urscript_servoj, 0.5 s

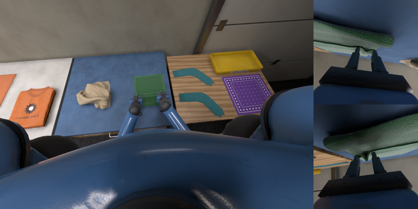R joints -26 -11 100 -27 -45 37, 508 -91 835, 77 1 -64, 0 100 0, 36. L joints -22 -13 102 -25 -44 34, 499 113 831, 76 0 -64, 0 100 0, 36. Torso joints 718. Base. Head -6 67. Camera 87 -6 1620, 38 -4 -92, -11 -99 0
servoj([-0.4472, -0.1889, 1.7479, -0.4755, -0.7928, 0.6444]) # right
rq_move(157) # right
servoj([-0.3917, -0.2306, 1.7725, -0.4407, -0.7619, 0.5903]) # left
rq_move(156) # left
set_torso([0.718])
set_base([0.000, 0.000, 0.0000])
set_head([-0.1057, 1.1736])

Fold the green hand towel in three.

servoj([-0.4482, -0.1848, 1.7438, -0.4759, -0.7936, 0.6454]) # right
servoj([-0.3866, -0.2282, 1.7701, -0.4356, -0.7602, 0.5835]) # left
